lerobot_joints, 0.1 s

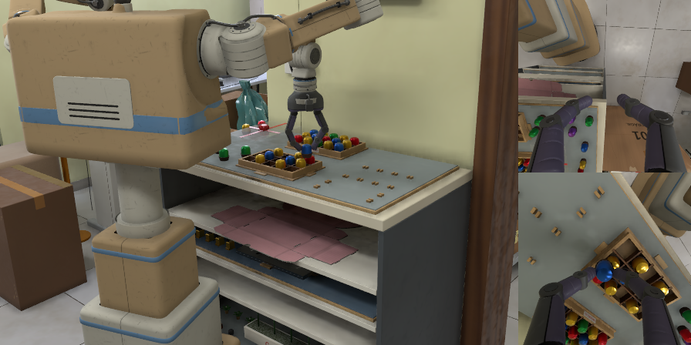R joints 110 39 -116 113 -71 8 47, 365 -280 89, 1 0 -100, -42 91 -1, 22, tips 0 -20 145, 0 19 147. L joints 129 39 -115 127 -73 24 71, 316 259 185, -1 0 -100, 26 97 0, 35, tips 0 26 147, 0 -25 146. Torso joints 552. Base. Camera -1098 -814 550, 86 40 -32, 40 -91 -4
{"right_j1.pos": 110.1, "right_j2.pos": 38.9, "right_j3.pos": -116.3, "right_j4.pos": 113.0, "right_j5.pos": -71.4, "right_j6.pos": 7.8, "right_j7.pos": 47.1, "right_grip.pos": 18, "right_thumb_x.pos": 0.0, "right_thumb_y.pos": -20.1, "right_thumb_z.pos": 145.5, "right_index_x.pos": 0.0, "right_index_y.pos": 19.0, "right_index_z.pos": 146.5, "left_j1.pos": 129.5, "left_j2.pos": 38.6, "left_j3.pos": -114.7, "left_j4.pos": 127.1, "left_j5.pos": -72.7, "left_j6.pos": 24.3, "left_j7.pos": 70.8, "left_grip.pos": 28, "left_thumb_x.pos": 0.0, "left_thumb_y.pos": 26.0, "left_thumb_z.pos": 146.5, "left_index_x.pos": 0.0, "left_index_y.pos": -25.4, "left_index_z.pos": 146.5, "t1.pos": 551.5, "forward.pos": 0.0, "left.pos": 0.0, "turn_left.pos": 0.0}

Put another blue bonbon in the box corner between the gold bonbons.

{"right_j1.pos": 111.4, "right_j2.pos": 36.5, "right_j3.pos": -117.2, "right_j4.pos": 120.6, "right_j5.pos": -69.1, "right_j6.pos": 6.8, "right_j7.pos": 56.4, "right_grip.pos": 6, "right_thumb_x.pos": 0.0, "right_thumb_y.pos": -16.1, "right_thumb_z.pos": 144.3, "right_index_x.pos": 0.0, "right_index_y.pos": 12.3, "right_index_z.pos": 144.5, "left_j1.pos": 129.6, "left_j2.pos": 38.6, "left_j3.pos": -114.7, "left_j4.pos": 127.1, "left_j5.pos": -72.7, "left_j6.pos": 24.3, "left_j7.pos": 70.8, "left_grip.pos": 27, "left_thumb_x.pos": 0.0, "left_thumb_y.pos": 26.0, "left_thumb_z.pos": 146.6, "left_index_x.pos": 0.0, "left_index_y.pos": -25.2, "left_index_z.pos": 147.0, "t1.pos": 551.3, "forward.pos": 0.0, "left.pos": 0.0, "turn_left.pos": 0.0}
